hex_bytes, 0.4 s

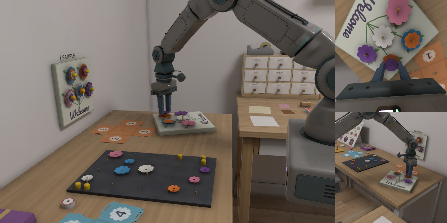R -20 321 1107, -1 100 1, -59 0 -81, 37. Base. Camera 1175, -1 28 96, 100 2 0

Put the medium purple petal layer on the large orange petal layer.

80C80384E800800800AD5800800800
